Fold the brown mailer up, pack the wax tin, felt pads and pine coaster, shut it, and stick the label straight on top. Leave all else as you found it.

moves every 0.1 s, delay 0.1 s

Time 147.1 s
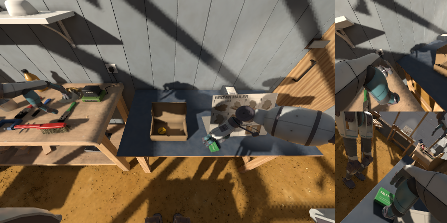C549 R575669327500600499402500479078t521509653i530607655m506607654e665564261 L371598346528596509482514403069t522487654i530398655m506397655e332517209 E500549

R500511500t500506500i500495500m500495500
R500505500t500509500i500492500m500492500
R500501500t500511500i500490500m500490500
R500501500t500511500i500489500m500489500
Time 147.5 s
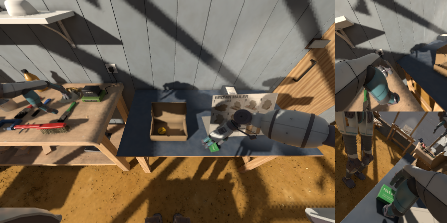C549 R576674327500600500402500480069t521514653i530603655m506603654e664567261 L371598346528596509482514403069t522487654i530398655m506397655e332517209 E500549

R500502500t500510500i500489500m500488500 L500500500
Rt500509500i500488500m500488500
R500501500t500509500i500494500m500494500
R500502500t500501499i500498499m500501499
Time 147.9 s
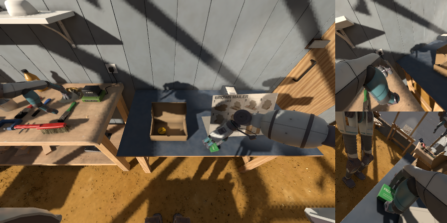C549 R576674327500600500402500480047t522524653i530591655m506590655e664567262 L371598346528596509482514403069t522487654i530398655m506397655e332517209 E500549

Rt500508498i500496498m500500499
R500503500t501514497i500491498m500497499
Rt501515497m500496499
R500501500t501516498i500489499m500494499
